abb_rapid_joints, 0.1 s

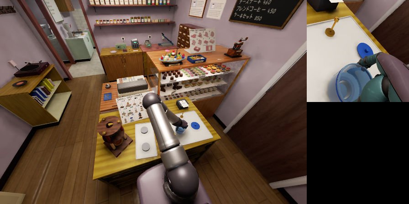R joints -3 75 -36 102 4 -6 68, 459 -289 104, 0 0 -100, 25 -97 0, 84, tips 15 -1 126, 24 99 126, 7 97 125, -10 40 61, -21 40 55. Torso joints 909. Base. Camera 22 128 978, 68 -22 -70, -30 -95 0
MoveAbsJ [-3.0,74.5,-36.0,101.7,4.0,-6.2,67.7], vmax, fine, tool0;
g_MoveTo 84.4;
Set_thumb [14.8,-1.4,125.6];
Set_index [23.6,98.9,126.2];
Set_middle [6.5,97.1,125.4];
Set_ring [-9.7,40.4,61.2];
Set_little [-20.7,39.8,54.8];
Set_torso [909.0];
Set_base [0.0,0.0,0.0];

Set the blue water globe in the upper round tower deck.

MoveAbsJ [-5.2,69.3,-37.0,105.0,3.2,-4.3,66.7], vmax, fine, tool0;
g_MoveTo 69.9;
Set_thumb [15.5,21.0,127.1];
Set_index [23.3,90.3,128.8];
Set_middle [6.4,82.0,124.5];
Set_ring [-9.8,40.4,59.0];
Set_little [-20.7,39.8,52.8];
Set_base [0.0,-0.2,0.0];
